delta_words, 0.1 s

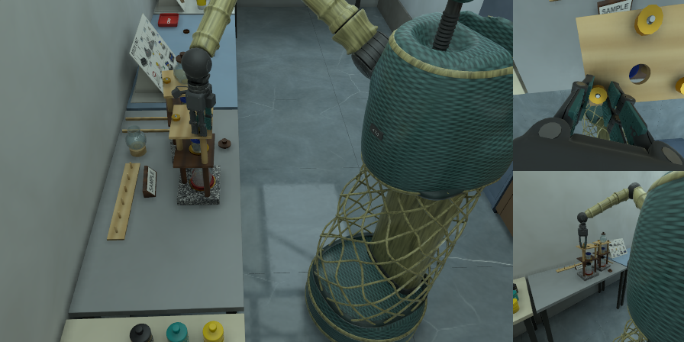R -158 877 1124, 0 100 -1, 34 1 94, 27. Base. Camera 1972, 2 69 72, 100 -2 0

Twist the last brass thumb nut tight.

R right 2 cw 27 close 27 B500500500
